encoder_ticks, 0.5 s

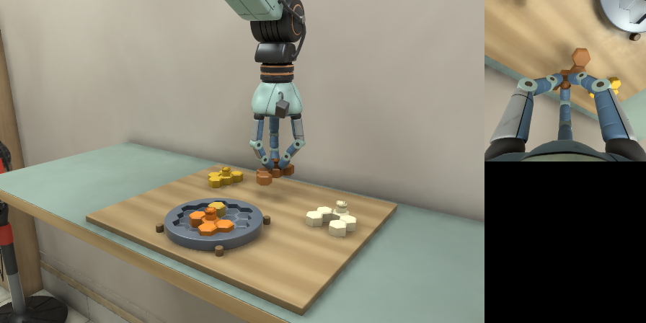R joints -8 60 50 -1 63 -92, 659 94 77, 1 0 -100, -18 98 0, 12, tips 0 -13 146, 11 7 146, -14 8 146. Torso joints 289. Camera 56 -319 303, 74 61 -30, 63 -77 -1
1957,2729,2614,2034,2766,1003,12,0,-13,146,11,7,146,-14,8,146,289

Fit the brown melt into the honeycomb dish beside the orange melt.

1936,2571,2905,2032,2635,822,0,0,-4,142,-1,-1,140,-3,2,140,289
